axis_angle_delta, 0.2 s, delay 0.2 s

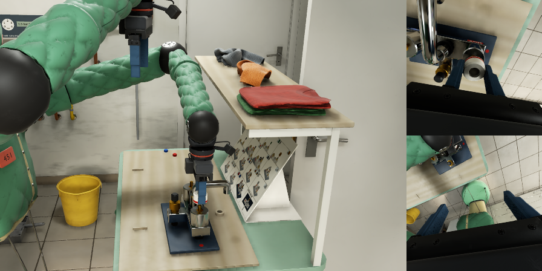R 538 -99 1376, 0 0 -100, 0 -100 0, 110. L 691 -23 996, 0 0 -100, 18 -98 0, 38. Camera 713 -1147 1593, -2 94 -35, 100 3 3

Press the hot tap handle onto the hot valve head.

right position: 0.0 0.1 0.0; rotation: -0.85 0.32 0.42 0.1
left position: -0.1 0.3 0.0; gripper: 3.0
